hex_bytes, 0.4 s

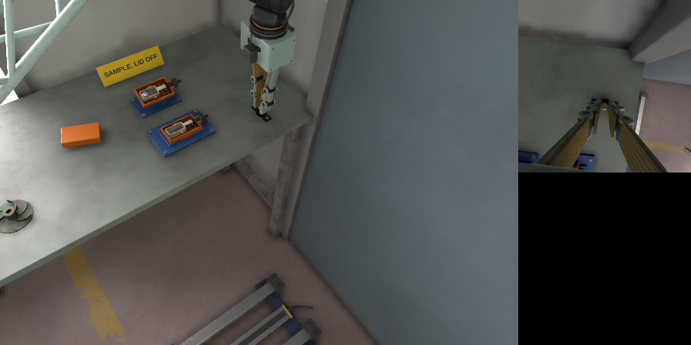R 54 793 818, 0 100 0, 59 0 -81, 17. Camera 835, 5 81 59, 100 -6 0

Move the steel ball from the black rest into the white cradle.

491735699800800800EB3
